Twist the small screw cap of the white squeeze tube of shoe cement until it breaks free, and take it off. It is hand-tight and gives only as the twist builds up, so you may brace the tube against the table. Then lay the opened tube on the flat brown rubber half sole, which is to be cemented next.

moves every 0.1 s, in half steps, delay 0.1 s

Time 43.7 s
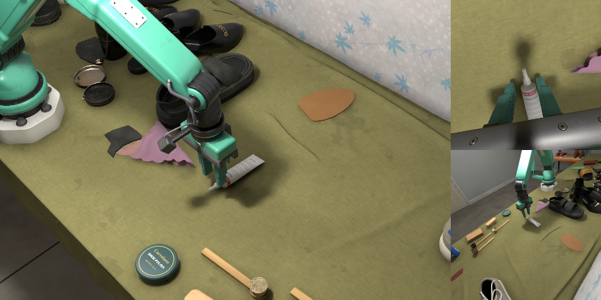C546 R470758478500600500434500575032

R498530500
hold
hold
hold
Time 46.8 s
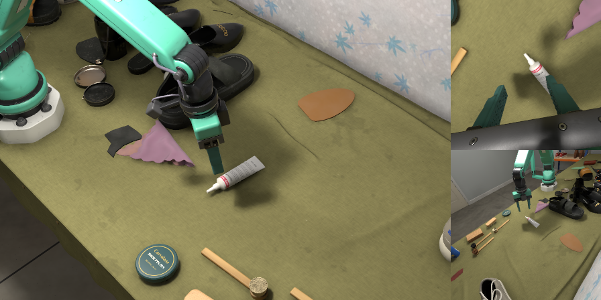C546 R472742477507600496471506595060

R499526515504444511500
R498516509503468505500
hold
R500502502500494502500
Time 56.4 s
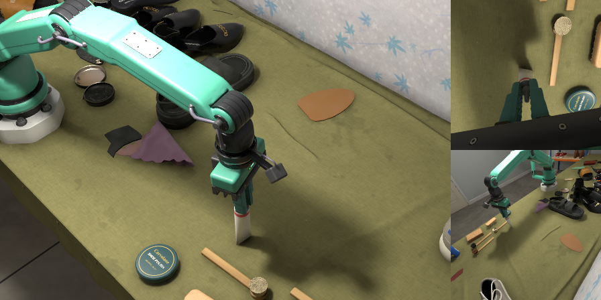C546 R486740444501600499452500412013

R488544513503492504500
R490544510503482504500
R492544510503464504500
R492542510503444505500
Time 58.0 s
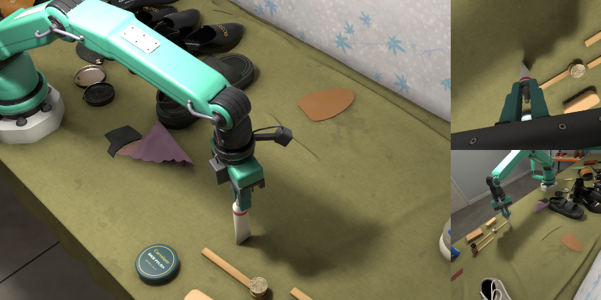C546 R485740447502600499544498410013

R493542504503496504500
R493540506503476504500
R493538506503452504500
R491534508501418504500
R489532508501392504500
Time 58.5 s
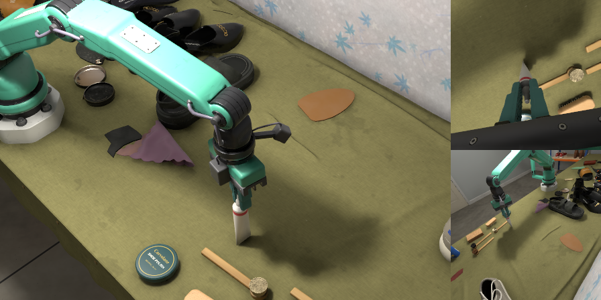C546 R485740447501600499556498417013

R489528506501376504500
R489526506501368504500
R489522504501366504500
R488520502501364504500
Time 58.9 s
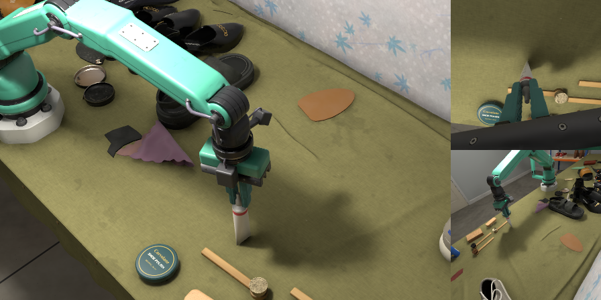C546 R484740448501600499595499468013

R490516502501364504500
R490514500501364504500
R490512500500364502500
R491510498500366502500
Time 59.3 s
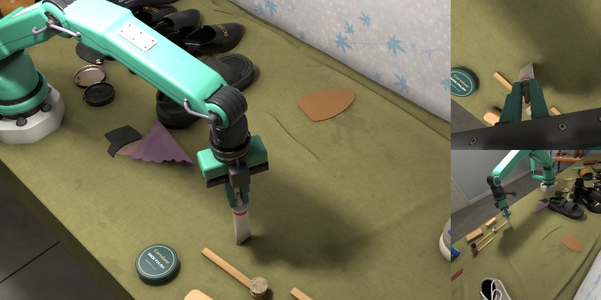C546 R483740448501600499592499539013

R491508498500366502500
R493508497500368502500
R495508497500366502500
R495506497500366502500
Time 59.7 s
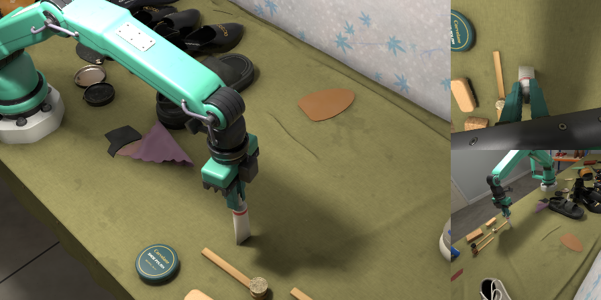C546 R483740447501600499544500590013

R497506496500364502500
R499506496500364502500
R499506496500364502500
R501506496500364502500
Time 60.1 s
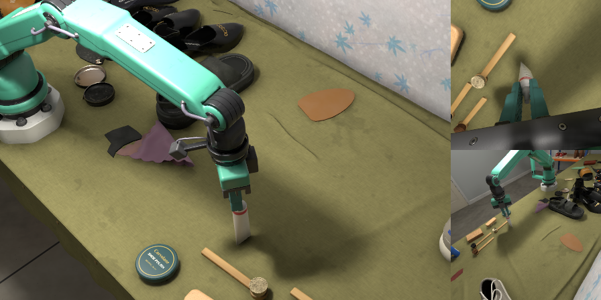C546 R482740446501600500474501597013

R501506496500364502500
R504506497500364502500
R504506497500364502500
R504506499500364502500
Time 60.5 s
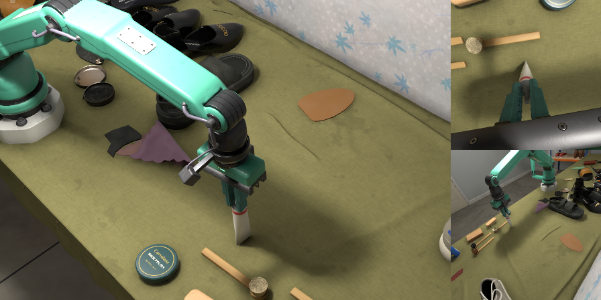C546 R483739445500600500416501555013

R504506501500364502500
R504506501500364500500
R505506503500364500500
R503506504500376502500
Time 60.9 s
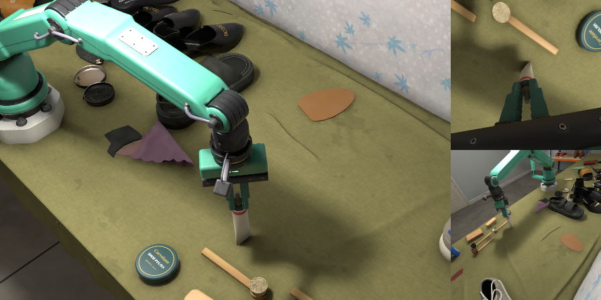C546 R484739445500600500401500486013

R503506504500392502500
R501500504500422502500
R500492502
R498486502500492500500
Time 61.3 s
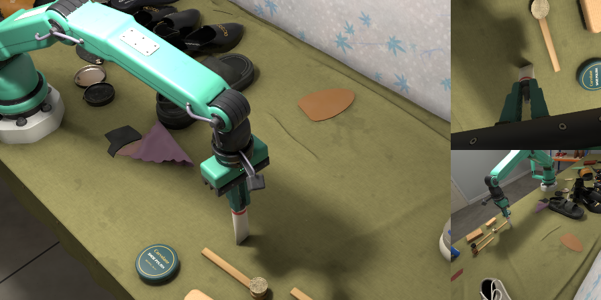C546 R484739446500600500423500436013

R498484500500528500500
R494484501499564496500
R490486502497596495500
R487486505496618489500
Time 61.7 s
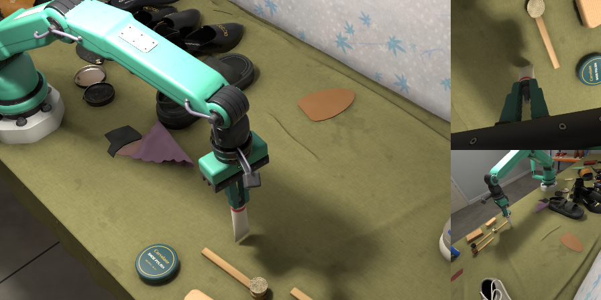C546 R484737446501600499414500449013

R483488508497628484500
R480488512496632478500
R475490515497632474500
R473490518499632467500
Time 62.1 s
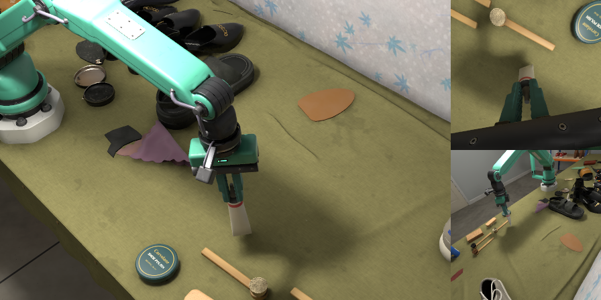C546 R482736447506600495400506505013

R471494520501632463500
R470494523504630458500
R470500524506628452500
R471506526511624447500
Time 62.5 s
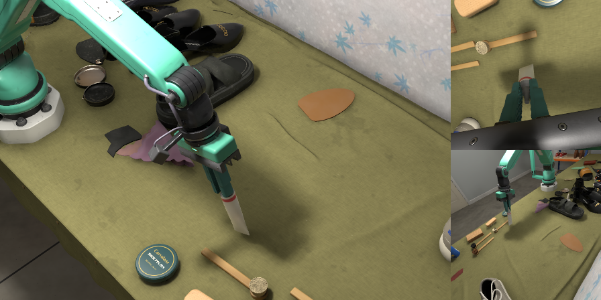C546 R477735450520597484437525574013

R471514528515622442500
R473516528520620437500
R473518528525616432500
R477520525528612429500
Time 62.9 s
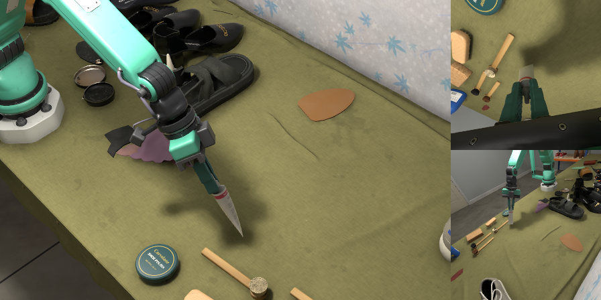C546 R472737454536589472505528596013

R479522525534608426500
R481524524539604423500
R482524522544600417500
R484522520548596417500
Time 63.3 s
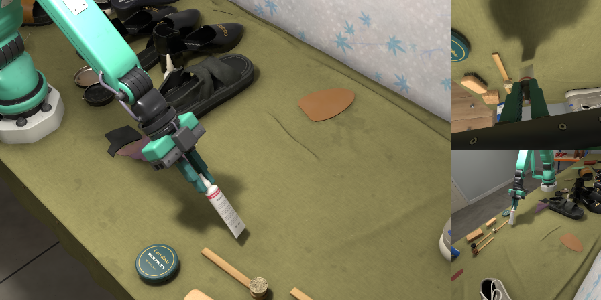C546 R469740458550578462564497577013

R485522517554592413500
R489520517558588413500
R491520514563584411500
R492516512568580413500
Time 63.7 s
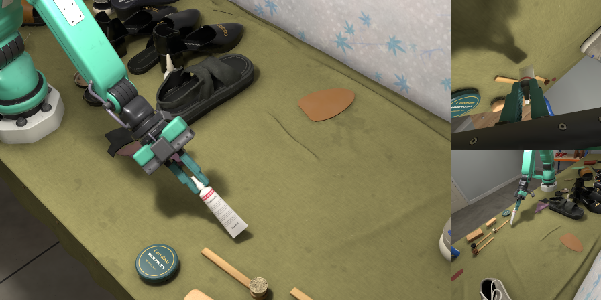C546 R467744461561564453579447531013

R493514507572576414500
R495510505576574415500
R496508503581570418500
R496506503584568421500
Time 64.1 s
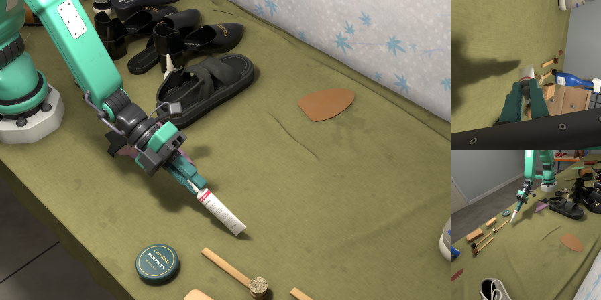C546 R466746462568552449547415475013

R498504500585566425500
R500504498587564427500
R499510496589564429500
R499518494590564430500
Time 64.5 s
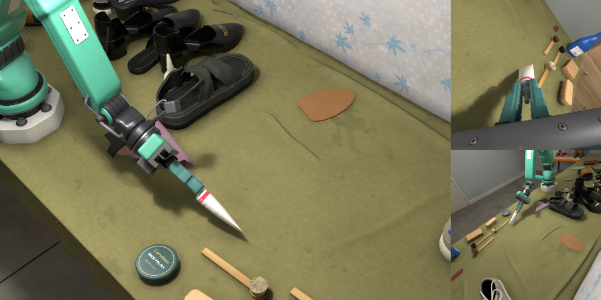C546 R465747462570548447496429430013

R499522494585560436500
R497518496572552444500
R497516496555538458500
R498520498532524475500
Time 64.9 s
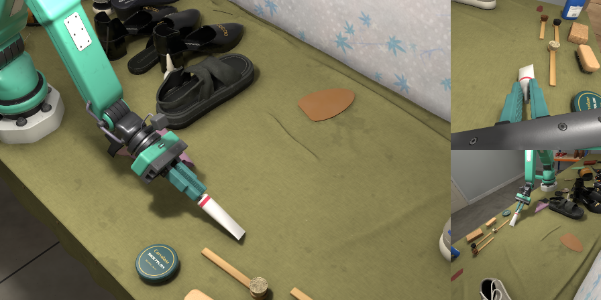C546 R465750461569548447457469415013

R500520498
R500514500505504495500
R500508500
hold
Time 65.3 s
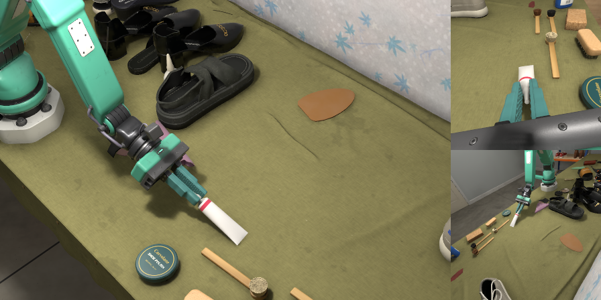C546 R465752461570548446446486417013

hold
hold
R500502500488490511500
R500502502472480524500
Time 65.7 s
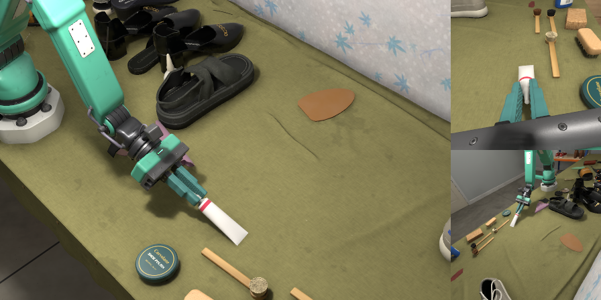C546 R465753461570548446446486417013

R501504504447464541500
R501504506428450556500
R501504506415442564500
R501504506410438568500
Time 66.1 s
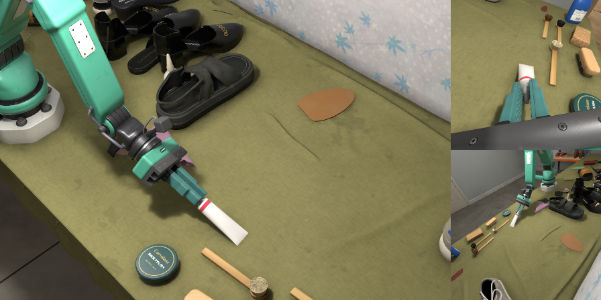C546 R465753462570548447469453417013

R501506506408438570500
R499506506408436570500
R499506504406436570500
R499506504406438570500
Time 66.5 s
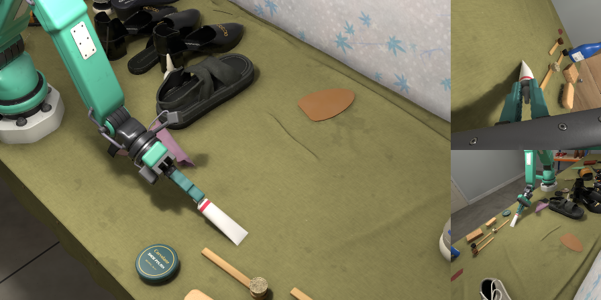C546 R465754462570547447518416449013

R496508503406438570500
R496508503407438572500
R496508501407438572500
R496506501407438572500
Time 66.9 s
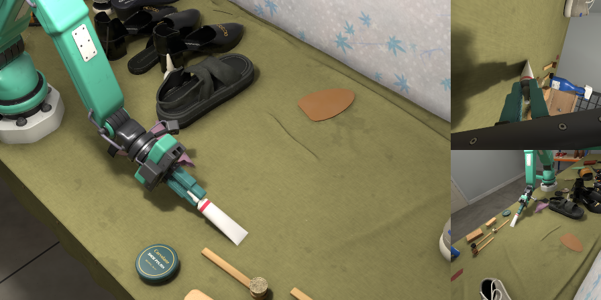C546 R464755463571546446558419506013

R496504499407440572500
R496504499407440572500
R495504497407440572500
R495502497407440572500
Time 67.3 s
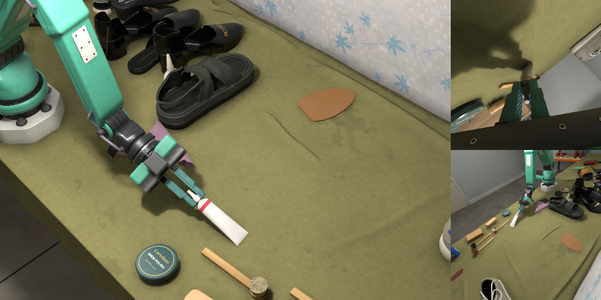C546 R464756463570546446571462560013

R495502495407440572500
R497500495407440572500
R497498495407440572500
R497500496407440574500
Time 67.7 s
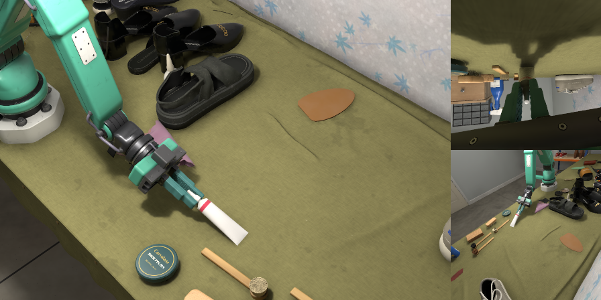C546 R463756462570546446549525584013

R497502496407440574500
R495506497409438576500
R496508499411438575500
R494512501414438577500
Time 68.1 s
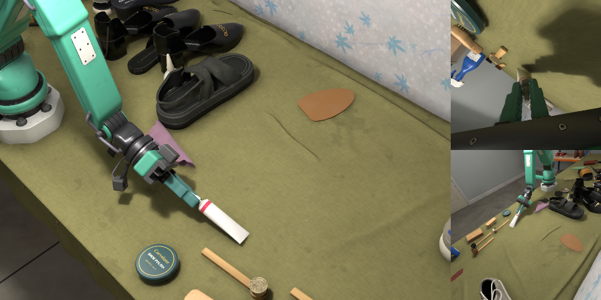C546 R462756461569547446502574567013

R494512501414436577500
R495512503414434577500
R493508506413434575500
R493506507413432573500
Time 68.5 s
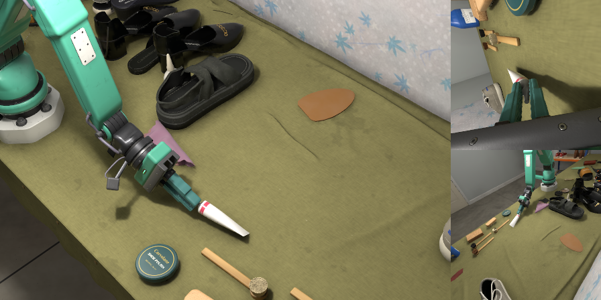C546 R462758462568551447452585519013

R492504510413432571500
R492502512411432571500
R492502512412432569500
R494502511421438561500
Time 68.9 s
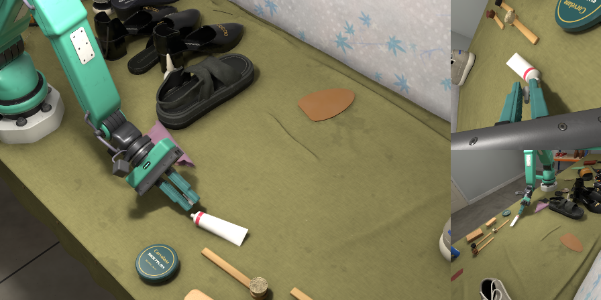C546 R460759463567552447427556461013

R496504509433448553500
R497502507454464536500
R498502502473480520500
hold
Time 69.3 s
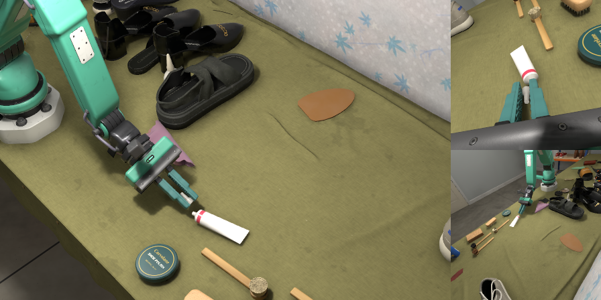C546 R460759465568552448432517429013

hold
hold
hold
hold
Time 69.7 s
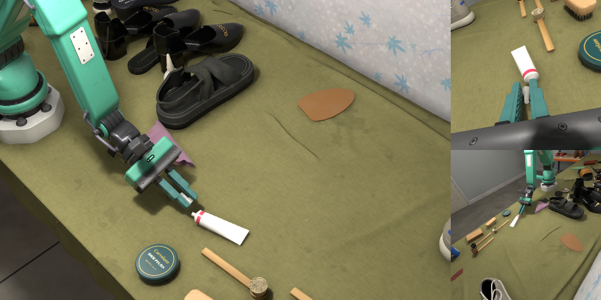C546 R460759465568551447433513427013

R511502514500496502500
R520504527503492504500
R531512543503488504500
R536518548503486505500
R531524541503488504500
